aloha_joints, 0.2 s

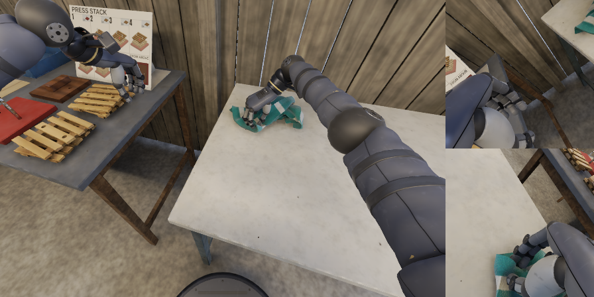R joints 81 10 -70 22 106 -91 -94, 660 -124 20, 0 0 -100, -26 97 0, 13, tips 15 32 124, 23 59 126, 6 61 125, -10 40 66, -21 39 59. L joints 94 56 -75 98 80 -73 24, 592 251 193, 0 0 -100, -94 33 0, 31, tips 15 -24 125, 21 -69 126, 4 -69 125, -13 -70 121, -28 -71 109. Torso joints 556. Base. Head 0 49. Camera 128 0 485, 66 0 -75, 0 -100 0
[1.636, 0.978, -1.315, 1.718, 1.394, -1.277, 0.421, 0.32, 0.015, -0.024, 0.125, 0.021, -0.069, 0.126, 0.004, -0.069, 0.125, -0.013, -0.070, 0.121, -0.028, -0.071, 0.109, 1.411, 0.168, -1.217, 0.385, 1.854, -1.595, -1.642, 0.14, 0.015, 0.032, 0.124, 0.023, 0.059, 0.126, 0.006, 0.061, 0.125, -0.010, 0.040, 0.066, -0.021, 0.039, 0.059, 0.556, 0.000, 0.000, 0.000, -0.001, 0.850]

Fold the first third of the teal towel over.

[1.636, 0.978, -1.315, 1.717, 1.394, -1.277, 0.421, 0.32, 0.014, -0.024, 0.124, 0.021, -0.069, 0.126, 0.004, -0.069, 0.125, -0.013, -0.070, 0.121, -0.028, -0.071, 0.109, 1.415, 0.158, -1.216, 0.356, 1.852, -1.602, -1.658, 0.06, 0.015, 0.036, 0.124, 0.023, 0.053, 0.126, 0.006, 0.056, 0.125, -0.010, 0.040, 0.066, -0.021, 0.039, 0.059, 0.556, 0.000, 0.000, 0.000, -0.002, 0.850]
